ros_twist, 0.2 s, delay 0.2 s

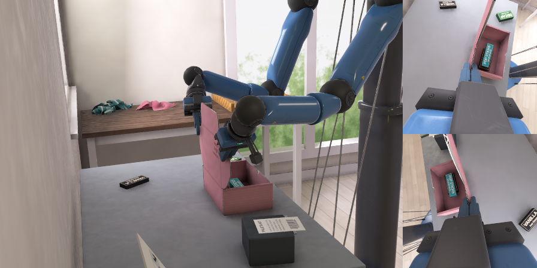R 572 -127 201, 24 66 -71, 94 -34 0, 6. L 632 153 200, -6 -70 -71, -100 8 0, 6. Base. Camera 1246 1288 622, -42 -87 -27, -90 44 -5

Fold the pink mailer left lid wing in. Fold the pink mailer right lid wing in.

right_twist: {linear: {x: -0.030, y: 0.025, z: 0.000}, angular: {x: 0.00, y: 0.00, z: -1.04}}
right_gripper: {position: 0.005}
left_twist: {linear: {x: -0.036, y: -0.011, z: 0.000}, angular: {x: 0.00, y: 0.01, z: 1.03}}
left_gripper: {position: 0.005}
cmd_vel: {linear: {x: 0.000, y: 0.000}, angular: {z: 0.00}}
